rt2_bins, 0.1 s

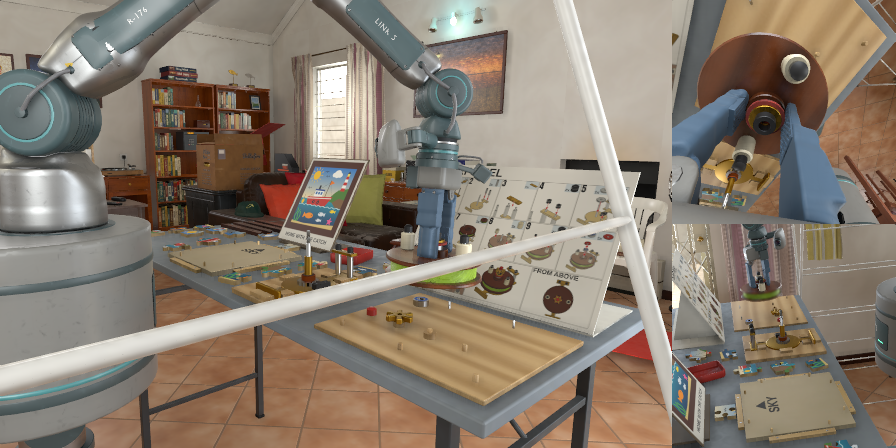R 526 -342 940, -10 -2 -99, -94 -34 10, 44. Base. Camera -56 -884 1111, 58 80 -16, 81 -59 1

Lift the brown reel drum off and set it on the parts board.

0 132 110 123 128 128 128 157 128 128 128
